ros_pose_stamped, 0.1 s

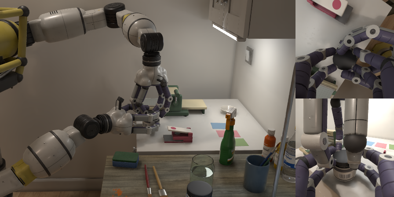R 755 242 62, 59 80 -12, 80 -60 0, 53, tips 29 -40 235, 29 39 234, -29 49 236, -29 -50 237. L 759 250 78, 1 0 -100, -71 -70 0, 51, tips 31 37 233, 29 -39 234, -29 -37 233, -29 38 233. Camera 1107 -1116 675, -24 91 -35, 97 26 1
right_pose: {position: {x: 0.7549, y: 0.2420, z: 0.0621}, orientation: {x: -0.670, y: -0.336, z: -0.591, w: 0.298}}
right_gripper: {position: 0.0531}
right_thumb: {thumb_x: 0.0295, thumb_y: -0.0396, thumb_z: 0.2346}
right_index: {index_x: 0.0295, index_y: 0.0391, index_z: 0.2343}
right_middle: {middle_x: -0.0295, middle_y: 0.0489, middle_z: 0.2357}
right_ring: {ring_x: -0.0295, ring_y: -0.0504, ring_z: 0.2371}
left_pose: {position: {x: 0.7590, y: 0.2498, z: 0.0781}, orientation: {x: 0.922, y: -0.387, z: 0.003, w: 0.000}}
left_gripper: {position: 0.0508}
left_thumb: {thumb_x: 0.0309, thumb_y: 0.0372, thumb_z: 0.2332}
left_index: {index_x: 0.0295, index_y: -0.0392, index_z: 0.2335}
left_middle: {middle_x: -0.0295, middle_y: -0.0374, middle_z: 0.2332}
left_ring: {ring_x: -0.0295, ring_y: 0.0376, ring_z: 0.2332}

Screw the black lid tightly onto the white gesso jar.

right_pose: {position: {x: 0.7543, y: 0.2442, z: 0.0614}, orientation: {x: -0.664, y: -0.346, z: -0.588, w: 0.306}}
right_gripper: {position: 0.0508}
right_thumb: {thumb_x: 0.0295, thumb_y: -0.0381, thumb_z: 0.2345}
right_index: {index_x: 0.0295, index_y: 0.0391, index_z: 0.2345}
right_middle: {middle_x: -0.0295, middle_y: -0.0031, middle_z: 0.2187}
right_ring: {ring_x: -0.0295, ring_y: 0.0041, ring_z: 0.2161}
left_pose: {position: {x: 0.7573, y: 0.2491, z: 0.0752}, orientation: {x: 0.916, y: -0.400, z: 0.001, w: 0.003}}
left_gripper: {position: 0.0363}
left_thumb: {thumb_x: 0.0286, thumb_y: 0.0145, thumb_z: 0.2254}
left_index: {index_x: 0.0315, index_y: -0.0022, index_z: 0.2201}
left_middle: {middle_x: -0.0275, middle_y: -0.0037, middle_z: 0.2212}
left_ring: {ring_x: -0.0275, ring_y: 0.0036, ring_z: 0.2212}
